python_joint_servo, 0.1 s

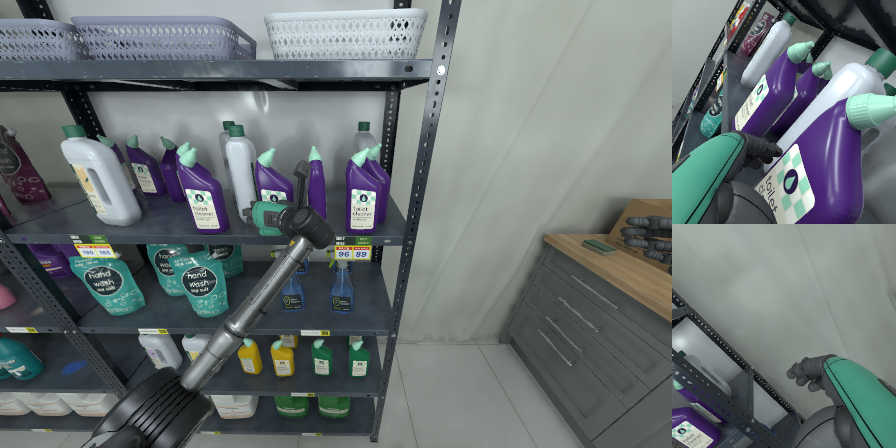R joints -8 32 66 134 89 -81 63, 333 -391 149, 55 80 -25, 82 -57 0, 96, tips 16 -17 120, 21 111 122, 4 112 123, -13 112 119, -27 106 101. L joints 43 6 -35 96 -45 -94 134, 623 160 76, 96 6 -27, 5 -100 -2, 96, tips 15 15 122, 21 -108 123, 4 -109 124, -13 -110 120, -28 -107 101. Torso joints 431. Base. Camera 93 1 299, 89 1 -46, 1 -100 0
right.servo_j([-0.131, 0.552, 1.145, 2.335, 1.546, -1.408, 1.096])
right.gripper.move(0.096)
right.move_thumb(0.016, -0.017, 0.120)
right.move_index(0.021, 0.111, 0.122)
right.move_middle(0.004, 0.112, 0.123)
right.move_ring(-0.013, 0.112, 0.119)
right.move_little(-0.027, 0.106, 0.101)
left.servo_j([0.758, 0.099, -0.609, 1.668, -0.778, -1.646, 2.337])
left.gripper.move(0.096)
left.move_thumb(0.015, 0.015, 0.122)
left.move_index(0.021, -0.108, 0.123)
left.move_middle(0.004, -0.109, 0.124)
left.move_ring(-0.013, -0.110, 0.120)
left.move_little(-0.028, -0.107, 0.101)
torso.move(0.431)
base.move(0.000, 0.000, 0.000)

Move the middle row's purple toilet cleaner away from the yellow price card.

right.servo_j([-0.131, 0.553, 1.146, 2.334, 1.548, -1.409, 1.095])
right.move_thumb(0.015, -0.017, 0.120)
right.move_index(0.021, 0.110, 0.122)
right.move_middle(0.004, 0.111, 0.123)
right.move_ring(-0.013, 0.111, 0.119)
right.move_little(-0.028, 0.108, 0.100)
left.servo_j([0.765, 0.097, -0.603, 1.649, -0.773, -1.631, 2.340])
left.move_thumb(0.015, 0.014, 0.122)
left.move_ring(-0.013, -0.110, 0.121)
left.move_little(-0.029, -0.107, 0.101)
